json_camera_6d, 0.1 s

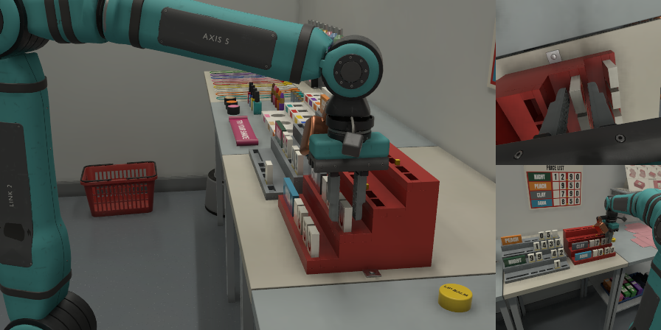R 151 72 866, 1 95 31, -99 4 -10, 26. Camera 432, -1 -95 -31
{"arm": {"position": [0.151, 0.072, 0.866], "rotation": [0.106, 0.309, -0.945, -0.994, 0.041, -0.098], "gripper": 0.026}}

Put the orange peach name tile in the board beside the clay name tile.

{"arm": {"position": [0.152, 0.054, 0.861], "rotation": [0.106, 0.308, -0.945, -0.994, 0.041, -0.098], "gripper": 0.026}}
